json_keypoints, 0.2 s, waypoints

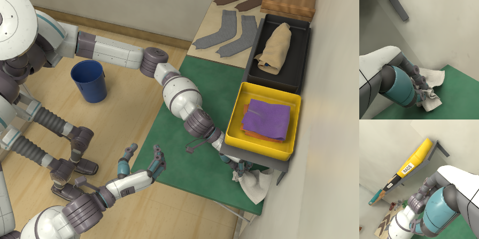R 708 -154 1101, -16 97 -17, 99 16 1, 49, tips 21 23 153, 30 93 155, 5 93 154. L 1015 -3 856, 43 -9 -90, -88 17 -44, 0, tips 21 -44 154, 36 -60 154, 6 -63 155. Base. Camera 962 -535 1918, -19 53 -83, 95 32 -1
{"right": {"points": [726.8, -270.5, 1121.4, 674.1, -159.2, 1100.7, 742.1, -148.3, 1101.1], "thumb": [21.0, 23.3, 152.9], "index": [30.2, 92.6, 154.7], "middle": [5.4, 92.7, 154.4]}, "left": {"points": [962.9, 7.5, 963.5, 1006.0, -1.1, 851.4, 1023.6, -4.4, 860.2], "thumb": [20.7, -44.3, 153.8], "index": [35.7, -60.3, 154.0], "middle": [6.3, -62.6, 155.3]}, "base": [0.0, 0.0, 0.000]}

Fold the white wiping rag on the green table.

{"right": {"points": [726.7, -270.4, 1121.5, 674.0, -159.1, 1100.7, 742.1, -148.1, 1101.1], "thumb": [21.2, 23.7, 152.9], "index": [30.2, 92.7, 154.7], "middle": [5.4, 92.8, 154.4]}, "left": {"points": [952.2, 11.2, 973.5, 995.2, 2.7, 861.4, 1012.8, -0.7, 870.2], "thumb": [24.7, -72.9, 142.9], "index": [28.7, -47.0, 147.2], "middle": [6.9, -51.4, 149.3]}, "base": [-0.2, 0.0, 0.000]}
